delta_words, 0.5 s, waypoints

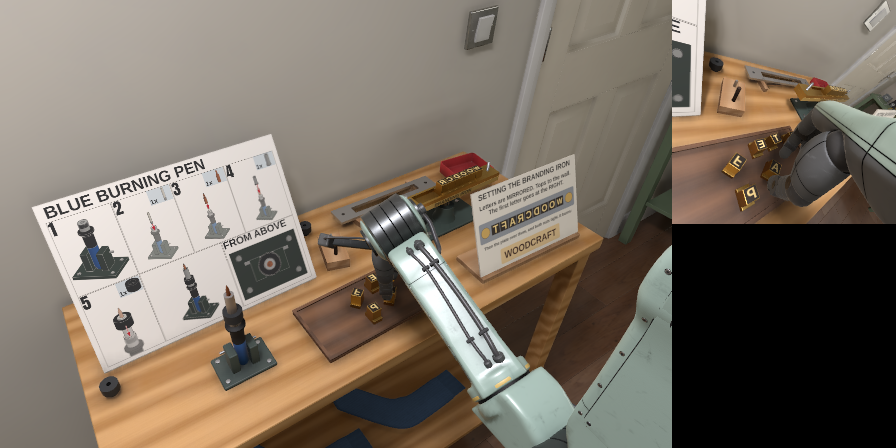R 86 648 627, 0 100 1, 30 -1 95, 16, tips 20 31 149, 20 81 150, 8 52 89, -13 48 80. Base. Camera 1532, -1 63 77, 100 2 0

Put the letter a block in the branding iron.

R right 1 down 19 away 6 ccw 3 close 1t500501500i500498500m500500500r500500499 B500500500
